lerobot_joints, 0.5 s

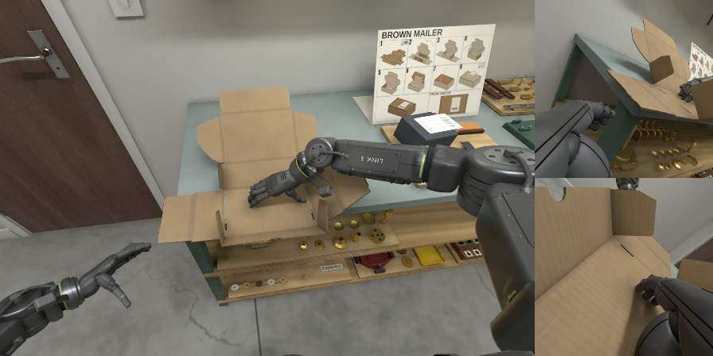R joints 75 40 -98 88 -69 45 125, 503 -89 -2, 1 2 -100, 3 100 2, 81, tips 13 -31 89, 18 110 90, 3 111 91, -11 110 88, -26 106 69. L joints -16 60 -17 95 -32 42 144, 373 251 -28, -13 -92 -37, -99 14 -1, 81, tips 12 27 94, 18 -106 95, 3 -106 95, -11 -106 92, -25 -102 74. Torso joints 677. Base. Head -8 49. Camera 127 -10 544, 65 -9 -75, -13 -99 0
{"right_j1.pos": 74.7, "right_j2.pos": 39.8, "right_j3.pos": -97.6, "right_j4.pos": 87.7, "right_j5.pos": -69.5, "right_j6.pos": 44.8, "right_j7.pos": 124.7, "right_grip.pos": 100, "right_thumb_x.pos": 12.7, "right_thumb_y.pos": -31.3, "right_thumb_z.pos": 89.0, "right_index_x.pos": 18.0, "right_index_y.pos": 109.9, "right_index_z.pos": 89.6, "right_middle_x.pos": 3.2, "right_middle_y.pos": 110.5, "right_middle_z.pos": 90.9, "right_ring_x.pos": -11.0, "right_ring_y.pos": 110.4, "right_ring_z.pos": 88.3, "right_little_x.pos": -25.9, "right_little_y.pos": 105.6, "right_little_z.pos": 69.2, "left_j1.pos": -16.0, "left_j2.pos": 59.9, "left_j3.pos": -16.8, "left_j4.pos": 95.4, "left_j5.pos": -32.0, "left_j6.pos": 42.0, "left_j7.pos": 144.2, "left_grip.pos": 100, "left_thumb_x.pos": 12.3, "left_thumb_y.pos": 26.7, "left_thumb_z.pos": 93.8, "left_index_x.pos": 17.5, "left_index_y.pos": -106.1, "left_index_z.pos": 94.8, "left_middle_x.pos": 3.3, "left_middle_y.pos": -105.7, "left_middle_z.pos": 94.8, "left_ring_x.pos": -10.6, "left_ring_y.pos": -106.0, "left_ring_z.pos": 92.2, "left_little_x.pos": -24.7, "left_little_y.pos": -101.7, "left_little_z.pos": 74.0, "t1.pos": 676.6, "forward.pos": 0.0, "left.pos": 0.0, "turn_left.pos": 0.0, "pan.pos": -7.7, "tilt.pos": 48.7}

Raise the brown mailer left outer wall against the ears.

{"right_j1.pos": 74.2, "right_j2.pos": 39.0, "right_j3.pos": -98.3, "right_j4.pos": 86.6, "right_j5.pos": -69.9, "right_j6.pos": 45.0, "right_j7.pos": 124.8, "right_grip.pos": 99, "right_thumb_x.pos": 13.6, "right_thumb_y.pos": -24.7, "right_thumb_z.pos": 94.4, "right_index_x.pos": 17.6, "right_index_y.pos": 109.6, "right_index_z.pos": 90.0, "right_middle_x.pos": 2.4, "right_middle_y.pos": 102.9, "right_middle_z.pos": 96.0, "right_ring_x.pos": -11.0, "right_ring_y.pos": 110.4, "right_ring_z.pos": 88.2, "right_little_x.pos": -25.7, "right_little_y.pos": 105.7, "right_little_z.pos": 69.3, "left_j1.pos": -13.4, "left_j2.pos": 60.8, "left_j3.pos": -21.6, "left_j4.pos": 102.5, "left_j5.pos": -34.7, "left_j6.pos": 34.4, "left_j7.pos": 148.6, "left_grip.pos": 100, "left_thumb_x.pos": 11.5, "left_thumb_y.pos": 26.4, "left_thumb_z.pos": 93.5, "left_index_x.pos": 17.6, "left_index_y.pos": -104.0, "left_index_z.pos": 94.8, "left_middle_x.pos": 3.3, "left_middle_y.pos": -105.2, "left_middle_z.pos": 95.6, "left_ring_x.pos": -10.5, "left_ring_y.pos": -105.7, "left_ring_z.pos": 92.3, "left_little_x.pos": -24.1, "left_little_y.pos": -101.0, "left_little_z.pos": 75.0, "t1.pos": 675.8, "forward.pos": 0.0, "left.pos": 0.0, "turn_left.pos": 0.0, "pan.pos": -7.7, "tilt.pos": 48.7}
